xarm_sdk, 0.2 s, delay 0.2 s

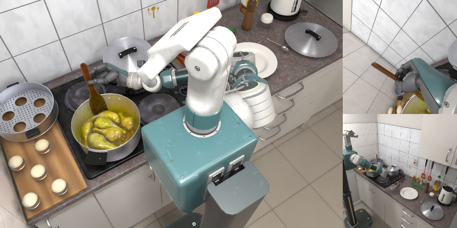R 552 108 247, 5 100 -2, 100 -5 7, 2, tips 15 38 124, 25 56 125, 7 55 125, -10 43 56, -22 42 51. Base. Camera -227 243 1084, 49 -30 -82, -52 -85 -1
arm.set_servo_cartesian([552.2, 108.3, 246.6, 103.6, -85.6, 163.5])
arm.set_gripper_position(19)
arm.move_thumb(15.3, 38.0, 124.4)
arm.move_index(25.1, 55.6, 124.8)
arm.move_middle(7.1, 54.9, 124.5)
arm.move_ring(-10.0, 42.8, 55.9)
arm.move_little(-21.9, 41.9, 50.9)
base.move(0.0, 0.0, 0.0)

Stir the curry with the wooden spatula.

arm.set_servo_cartesian([553.1, 108.7, 246.4, 103.7, -85.7, 163.4])
arm.set_gripper_position(0)
arm.move_thumb(23.2, 69.1, 109.4)
arm.move_index(22.0, 46.5, 121.6)
arm.move_middle(4.6, 37.2, 113.9)
arm.move_ring(-10.1, 43.0, 55.8)
arm.move_little(-21.6, 41.9, 50.8)
base.move(-0.3, 0.0, 0.0)
